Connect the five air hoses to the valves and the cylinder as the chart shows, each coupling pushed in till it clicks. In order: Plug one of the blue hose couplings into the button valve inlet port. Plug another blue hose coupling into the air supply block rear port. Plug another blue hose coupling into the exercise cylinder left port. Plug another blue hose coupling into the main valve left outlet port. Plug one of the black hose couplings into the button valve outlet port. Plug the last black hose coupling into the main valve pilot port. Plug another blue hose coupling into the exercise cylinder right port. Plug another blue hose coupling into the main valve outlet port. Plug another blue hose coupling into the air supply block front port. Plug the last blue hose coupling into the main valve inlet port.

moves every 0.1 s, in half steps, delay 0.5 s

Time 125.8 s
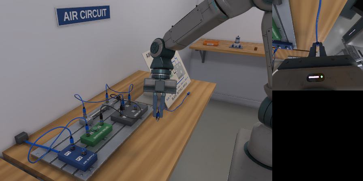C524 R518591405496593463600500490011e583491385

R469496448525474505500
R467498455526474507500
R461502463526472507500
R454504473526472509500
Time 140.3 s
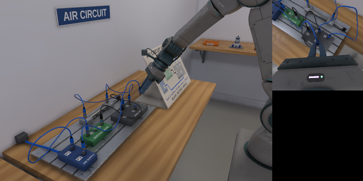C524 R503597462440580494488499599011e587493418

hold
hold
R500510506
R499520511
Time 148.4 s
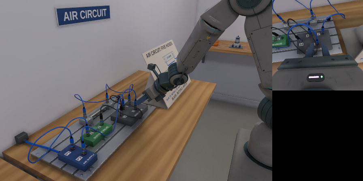C524 R506603460438569538552500585026e576494394

R520454499504488507500
R510476499
R502494499501498502500
hold
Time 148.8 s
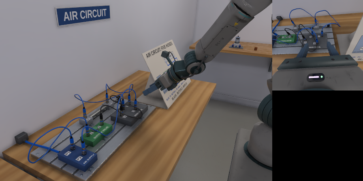C524 R514587458427560533541500591074e601487398

hold
hold
hold
hold
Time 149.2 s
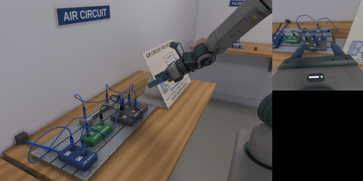C524 R517581458424557530536500593090e612486400

hold
hold
hold
hold
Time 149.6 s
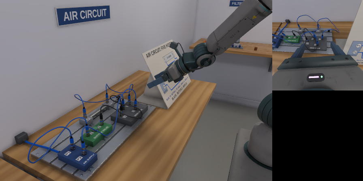C524 R517581458423557530536500593090e612486400

hold
hold
hold
hold
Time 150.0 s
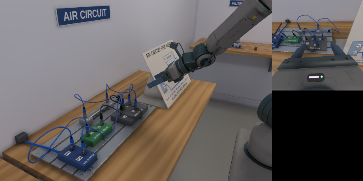C524 R517581458423557530536500593090e611486400

done
